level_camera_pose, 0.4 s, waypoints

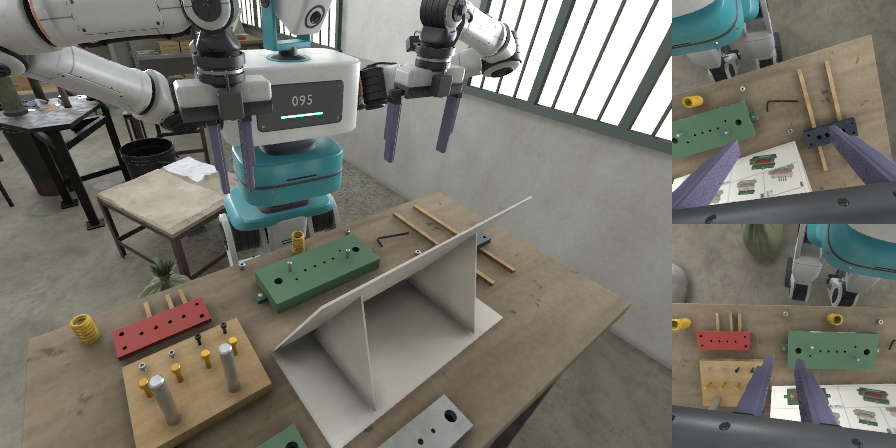R -158 285 518, 0 100 0, 89 0 45, 31. L 184 286 688, 0 100 0, 90 0 44, 128. Base. Camera 539, 2 58 82, 100 -4 0
R461571379500600500589500545031 L546571422500600500590500544128 B500500500

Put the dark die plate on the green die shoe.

L560587420500600500600500497091
